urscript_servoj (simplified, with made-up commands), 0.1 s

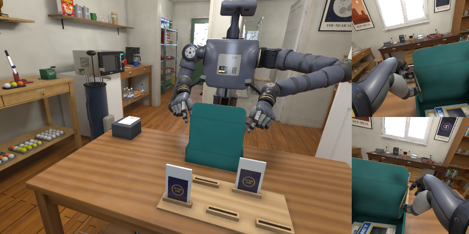R joints 11 13 -15 125 8 -70 44, 549 -117 191, 40 43 -81, 92 -23 32, 29, tips 16 16 125, 15 77 125, 7 44 74, -10 40 66, -21 39 60. L joints 84 51 -108 123 6 -55 125, 555 110 191, 37 -45 -81, -93 -18 -32, 29, tips 15 -16 124, 15 -77 125, 7 -44 75, -10 -40 66, -21 -39 60. Torso joints 690. Base. Camera 1274 31 477, -90 -26 -35, -29 96 3
right: servoj([0.1996, 0.2183, -0.2617, 2.1851, 0.1319, -1.2153, 0.7607])
right: rq_move(177)
right: set_thumb([0.016, 0.016, 0.125])
right: set_index([0.015, 0.077, 0.125])
right: set_middle([0.007, 0.044, 0.074])
right: set_ring([-0.010, 0.040, 0.066])
right: set_little([-0.021, 0.039, 0.060])
left: servoj([1.4744, 0.8973, -1.8908, 2.1497, 0.0982, -0.9559, 2.1857])
left: rq_move(178)
left: set_thumb([0.015, -0.016, 0.124])
left: set_index([0.015, -0.077, 0.125])
left: set_middle([0.007, -0.044, 0.075])
left: set_ring([-0.010, -0.040, 0.066])
left: set_little([-0.021, -0.039, 0.060])
set_torso([0.690])
set_base([0.000, 0.000, 0.0000])

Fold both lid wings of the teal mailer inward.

right: servoj([0.2744, 0.2767, -0.2471, 2.1288, 0.3384, -1.2759, 0.6909])
right: rq_move(175)
right: set_thumb([0.017, 0.016, 0.125])
right: set_index([0.015, 0.078, 0.125])
right: set_little([-0.021, 0.039, 0.059])
left: servoj([1.5694, 0.9040, -1.9531, 2.0901, 0.2552, -0.7623, 2.0810])
left: rq_move(177)
left: set_thumb([0.017, -0.017, 0.124])
left: set_middle([0.007, -0.043, 0.074])
left: set_ring([-0.011, -0.040, 0.066])
left: set_little([-0.021, -0.040, 0.059])
set_torso([0.691])
set_base([0.000, 0.000, -0.0001])
